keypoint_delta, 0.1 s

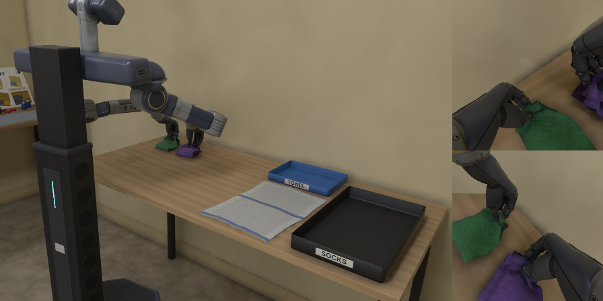R -159 621 1932, -9 99 8, 24 -5 97, 2, tips 15 38 125, 22 54 126, 4 57 125, -13 49 122, -27 51 109. L -264 622 2037, 11 99 -3, -62 5 -78, 2, tips 13 -44 124, 21 -61 126, 4 -62 125, -12 -55 122, -27 -57 110. Base. Camera 661, 1 32 95, 100 -3 0

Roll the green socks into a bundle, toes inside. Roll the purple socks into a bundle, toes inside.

R501500502494502478505499523t500483499i499519500m500516500r499526501l498524501 L501500502484502480517499521t502521501i500485500m500485501r500482501l497481501 B500500500
